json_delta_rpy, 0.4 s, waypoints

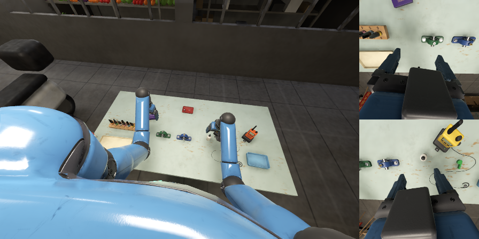R 554 -73 203, 18 14 -97, 29 -95 -9, 75. L 510 382 237, 0 0 -100, 0 -100 0, 94. Base. Camera 97 22 944, 53 18 -83, 32 -95 0

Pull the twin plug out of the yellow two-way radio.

{"right": {"position": {"x": 21.8, "y": -61.9, "z": -35.0}, "rotation": {"roll": 4.9, "pitch": -11.9, "yaw": 15.0}, "grip": 0.69}, "left": {"position": {"x": 0.1, "y": 0.4, "z": -0.2}}, "base": {"forward": 0.0, "left": 0.1, "turn_left": 0.0}}
